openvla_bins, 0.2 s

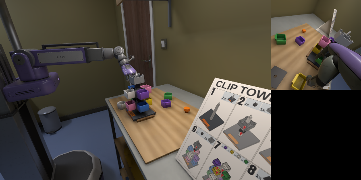R -4 -39 854, 20 91 37, 45 25 -85, 36, tips 15 10 122, 15 85 123, 7 37 86, -9 32 78, -18 32 70. Base. Camera 395, -10 -94 -34

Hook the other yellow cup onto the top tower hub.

121 147 147 124 126 140 98 128 128 128 128 128 128 128 128 128 128 128 128 128 128 128 128 128 128
